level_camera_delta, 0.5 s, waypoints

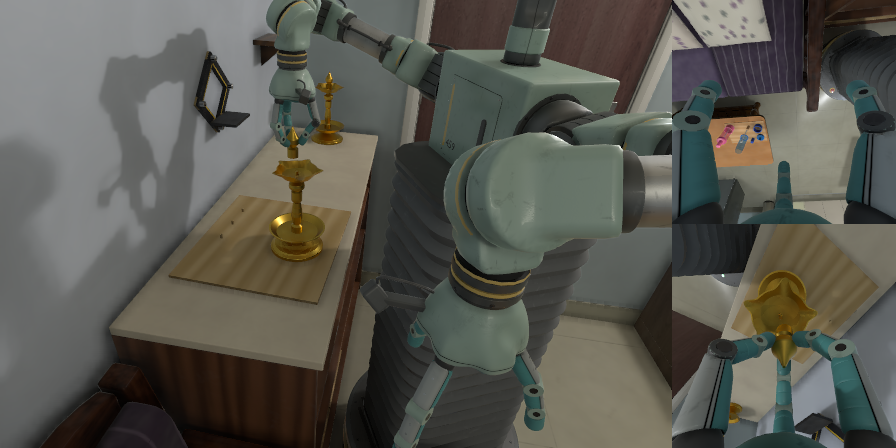R -80 331 871, 0 100 1, -99 0 16, 24, tips 0 -20 146, 18 9 146, -17 10 146. L 134 372 265, 0 100 0, -27 0 96, 142, tips 0 82 147, 71 -41 147, -71 -41 147. Base. Camera 624, 2 53 85, 100 -5 0

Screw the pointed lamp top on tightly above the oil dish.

R509515490499430499485t500514493i480489488m520489488 L500500500500500500500 B500500500
